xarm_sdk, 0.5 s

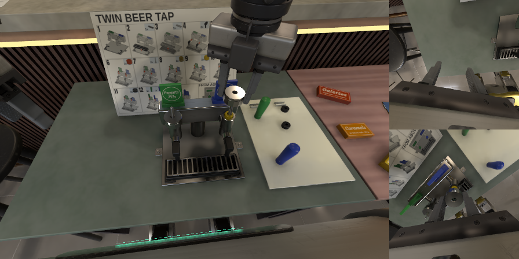R 338 -111 217, 0 0 -100, -51 -86 0, 40. L 321 274 210, 0 0 -100, -35 -94 0, 59. Base. Head -6 55. Camera 112 -8 428, 57 -6 -82, -10 -99 0
right.set_servo_cartesian([337.7, -111.0, 217.4, -179.9, 0.2, -30.6])
right.set_gripper_position(311)
left.set_servo_cartesian([321.2, 273.6, 210.0, 179.9, 0.1, -20.2])
left.set_gripper_position(460)
base.move(0.0, 0.0, 0.0)
head.move(-6.0, 55.1)

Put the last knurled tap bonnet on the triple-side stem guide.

right.set_servo_cartesian([336.8, -112.0, 204.0, -179.9, 0.2, -30.7])
right.set_gripper_position(265)
base.move(-0.1, 0.0, 0.0)
head.move(-6.2, 55.0)
